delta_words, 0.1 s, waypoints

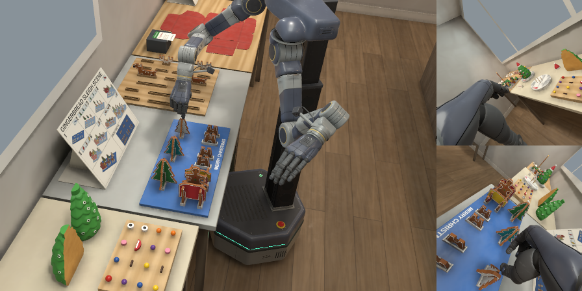R -64 1175 1532, 0 100 3, -16 3 -99, 10, tips 15 29 124, 15 65 125, 7 44 74, -10 40 66, -21 39 60. L 254 959 978, -32 88 -35, 60 48 64, 96, tips 15 12 123, 21 -106 124, 4 -106 125, -13 -107 122, -28 -104 102. Base. Camera 2128, 4 66 75, 100 -6 0

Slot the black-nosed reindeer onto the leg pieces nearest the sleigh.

R left 12 away 29 tipaway 1 close 1t500500500i500500500m500499500r500500500l501500500 L right 0 B501500500
